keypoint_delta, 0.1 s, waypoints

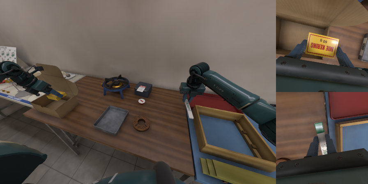R 299 377 422, 10 99 13, 97 -7 -22, 21. L -499 343 434, 19 91 37, 95 -7 -32, 84. Base. Head 13 37. Camera 493, 0 60 80, 100 0 0

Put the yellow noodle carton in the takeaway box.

R500500499505499500497499502 L461522518494500502502500498 B500500500 E502499
